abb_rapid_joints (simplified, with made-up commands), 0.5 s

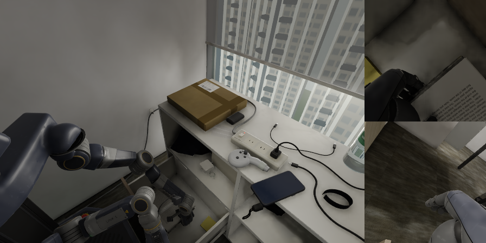R joints -82 50 55 84 -78 -101 72, 426 14 470, 1 3 -100, 49 -87 -2, 96, tips 15 -12 123, 21 106 124, 4 106 125, -13 107 122, -28 104 102. L joints 32 44 -104 32 66 -53 -28, 400 301 116, -51 49 -71, -50 50 71, 38, tips 16 -26 123, 21 -80 126, 4 -77 126, -13 -76 122, -28 -81 109. Torso joints 140. Camera 562 -200 1287, -14 74 -66, 99 12 -7
T_ROB_R: MoveAbsJ [-82.2,49.8,55.3,83.8,-78.1,-101.4,71.7], v10, fine, tool0;
T_ROB_R: g_MoveTo 96.0;
T_ROB_R: Set_thumb [14.9,-12.0,123.1];
T_ROB_R: Set_index [21.1,105.6,124.2];
T_ROB_R: Set_middle [3.9,106.3,125.3];
T_ROB_R: Set_ring [-12.6,106.7,121.6];
T_ROB_R: Set_little [-28.2,104.4,102.2];
T_ROB_L: MoveAbsJ [32.1,44.2,-104.2,32.4,66.0,-53.0,-27.5], v10, fine, tool0;
T_ROB_L: g_MoveTo 37.5;
T_ROB_L: Set_thumb [15.7,-25.8,122.8];
T_ROB_L: Set_index [20.7,-79.6,126.1];
T_ROB_L: Set_middle [4.4,-76.9,126.1];
T_ROB_L: Set_ring [-12.9,-76.5,122.4];
T_ROB_L: Set_little [-27.8,-81.1,109.4];
Set_torso [139.9];

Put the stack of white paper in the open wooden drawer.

T_ROB_R: MoveAbsJ [-82.3,49.8,55.3,83.9,-78.1,-101.4,71.7], v10, fine, tool0;
T_ROB_L: MoveAbsJ [33.8,41.7,-102.6,30.0,66.5,-46.5,-32.2], v50, fine, tool0;
T_ROB_L: g_MoveTo 59.8;
T_ROB_L: Set_thumb [15.3,-10.4,124.2];
T_ROB_L: Set_index [20.9,-87.2,124.5];
T_ROB_L: Set_middle [4.3,-83.2,125.8];
T_ROB_L: Set_ring [-12.9,-83.5,122.0];
T_ROB_L: Set_little [-26.5,-87.8,108.7];
